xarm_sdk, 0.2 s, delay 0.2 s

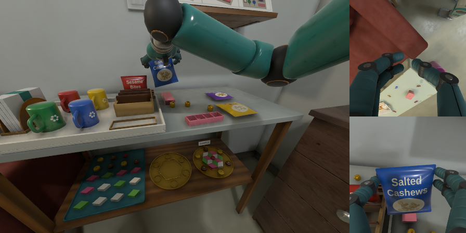R 582 -338 167, 79 -49 -36, -45 -87 19, 92, tips 0 -57 146, 12 53 147, -12 53 147. L 419 401 206, 1 0 -100, -97 -24 -1, 13, tips 0 16 146, 12 -14 147, -12 -14 147. Base. Head -40 28. Camera 170 -59 193, 68 -57 -47, -64 -77 0
right.set_servo_cartesian([581.8, -337.8, 167.2, 151.9, -65.6, -1.6])
right.set_gripper_position(623)
right.move_thumb(0.0, -56.7, 145.7)
right.move_index(11.5, 52.6, 146.6)
right.move_middle(-11.5, 52.9, 146.8)
left.set_servo_cartesian([419.3, 400.6, 206.4, -179.3, 0.1, -76.1])
left.set_gripper_position(85)
left.move_thumb(0.0, 15.6, 145.6)
left.move_index(11.5, -14.3, 147.0)
left.move_middle(-11.5, -14.1, 146.6)
base.move(0.0, 0.0, 0.0)
head.move(-40.1, 28.0)

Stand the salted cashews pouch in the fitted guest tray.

right.set_servo_cartesian([606.2, -252.0, 179.0, 169.0, -84.5, -15.1])
right.set_gripper_position(525)
right.move_thumb(0.0, -41.1, 146.1)
right.move_index(11.5, 39.8, 146.7)
right.move_middle(-11.5, 41.2, 146.9)
left.set_servo_cartesian([419.4, 400.5, 206.0, -179.3, 0.0, -76.1])
left.set_gripper_position(87)
left.move_thumb(0.0, 15.7, 145.6)
left.move_index(11.5, -14.4, 147.0)
left.move_middle(-11.5, -14.2, 146.5)
